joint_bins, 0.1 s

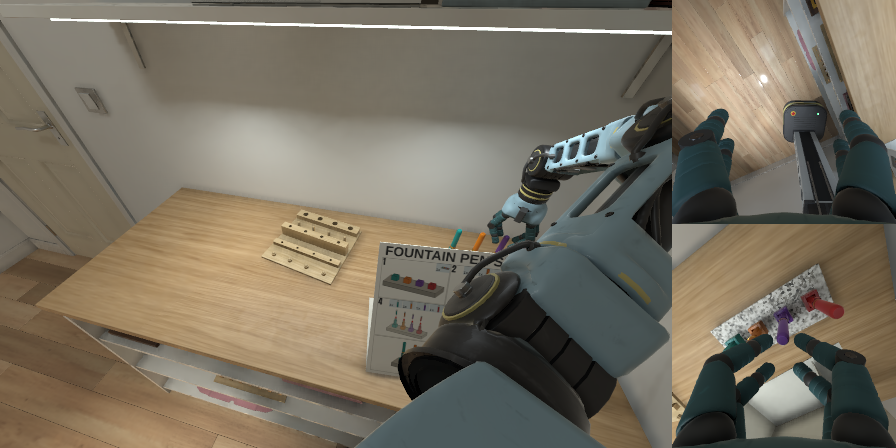R joints 24 124 -84 78 -38 55 -64, 127 -719 156, 0 0 -100, -100 -3 0, 21, tips 18 -19 131, 19 18 131, -19 18 131, -19 -18 131. L joints 116 42 -101 86 -71 98 -47, 509 213 341, 0 0 -100, 0 -100 0, 112, tips 19 66 131, 19 -66 131, -19 -66 131, -19 66 131. Torso joints 726. Base. Head -46 41. Camera 111 -62 634, 52 -54 -66, -72 -70 0

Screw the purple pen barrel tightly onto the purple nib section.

138 127 124 126 121 131 87 49 128 128 128 128 128 128 128 128 128 128 128 128 128 128 128 128 128 128 128 255 128 128 128 128 128 128 128 128 128 128 128 128 128 128 128 128 128 128
